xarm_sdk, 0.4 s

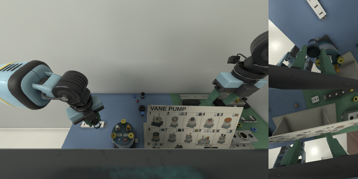R 325 -330 320, -1 0 -100, -1 -100 0, 60. L 289 175 223, 0 -1 -100, 61 -79 0, 29. Base. Head 0 46. Camera 95 0 622, 70 0 -72, 0 -100 0
right.set_servo_cartesian([324.6, -330.2, 320.2, -180.0, 0.3, -0.7])
right.set_gripper_position(466)
left.set_servo_cartesian([289.1, 174.9, 223.4, 179.9, 0.5, 37.8])
left.set_gripper_position(226)
base.move(0.0, 0.0, 0.0)
head.move(0.0, 45.9)

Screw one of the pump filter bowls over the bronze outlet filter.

right.set_servo_cartesian([324.4, -330.3, 321.2, -179.9, 0.2, -0.7])
left.set_servo_cartesian([293.9, 77.2, 252.8, 180.0, 0.8, 52.2])
left.set_gripper_position(198)
base.move(0.1, -0.1, 0.0)
